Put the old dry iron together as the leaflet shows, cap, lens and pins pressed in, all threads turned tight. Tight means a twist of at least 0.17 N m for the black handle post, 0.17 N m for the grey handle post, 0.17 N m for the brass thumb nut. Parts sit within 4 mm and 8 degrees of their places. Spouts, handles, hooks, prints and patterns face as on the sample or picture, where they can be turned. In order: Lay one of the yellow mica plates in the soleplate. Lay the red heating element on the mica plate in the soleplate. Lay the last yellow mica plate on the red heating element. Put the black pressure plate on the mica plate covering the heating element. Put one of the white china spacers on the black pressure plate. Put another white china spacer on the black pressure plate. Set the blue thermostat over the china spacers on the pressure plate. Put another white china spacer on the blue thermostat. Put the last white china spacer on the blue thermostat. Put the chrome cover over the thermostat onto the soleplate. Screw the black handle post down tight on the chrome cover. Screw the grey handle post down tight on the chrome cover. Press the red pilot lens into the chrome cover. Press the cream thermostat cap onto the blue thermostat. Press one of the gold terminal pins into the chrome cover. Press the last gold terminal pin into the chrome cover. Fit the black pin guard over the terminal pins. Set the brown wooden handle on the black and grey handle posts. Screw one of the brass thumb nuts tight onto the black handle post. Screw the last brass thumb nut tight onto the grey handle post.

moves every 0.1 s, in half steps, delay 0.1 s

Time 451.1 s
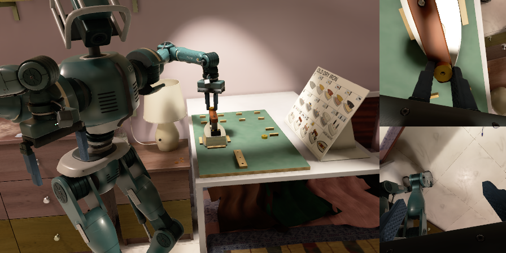C522 R425588404500600500445500417110e351545407 L516622586499600501414499552024e467564642

L500500497500608500500
L500502497500606500500
L500502497500608500500e503504500
L501502499500608500500
L501502499500606500500
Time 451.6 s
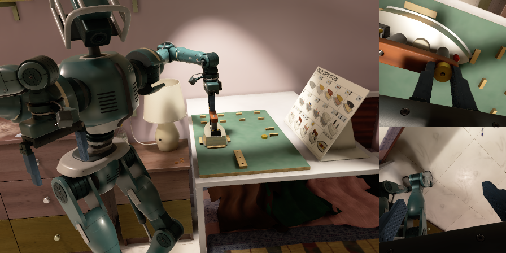C522 R425588404500600500445500417110e351545407 L516622586499600501496499600023e467565642

L501502499500608500500e504506498
L501502499500604500500
L500502500500570500500
hold
L500502500
